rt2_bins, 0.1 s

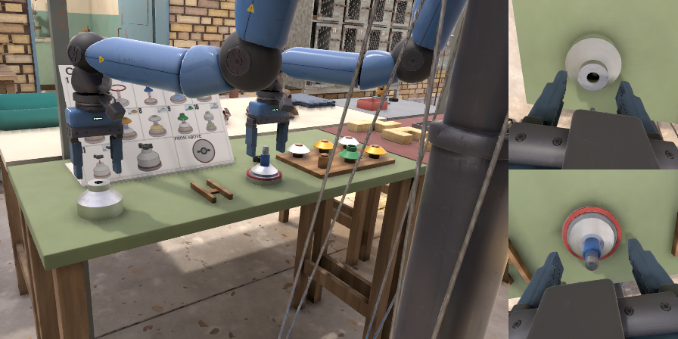R 413 2 83, 0 0 -100, 0 -100 0, 84. L 406 425 93, 0 0 -100, 0 -100 0, 64. Base. Camera -408 623 379, 77 -55 -33, -56 -82 6

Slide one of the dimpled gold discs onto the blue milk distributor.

0 133 113 133 128 128 128 27 128 128 128 128 128 128 81 128 128 128
